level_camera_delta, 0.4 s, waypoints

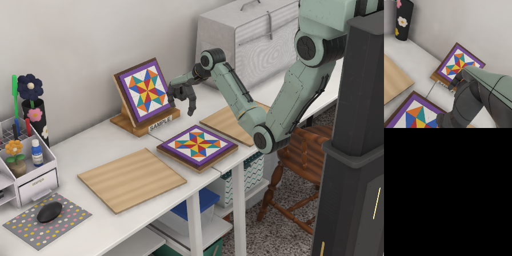R -29 1126 1968, -3 100 -2, -73 0 68, 46, tips 20 11 147, 20 100 148, 8 53 89, -13 49 80. Base. Camera 1283, 0 53 85, 100 -1 0

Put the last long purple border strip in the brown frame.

done
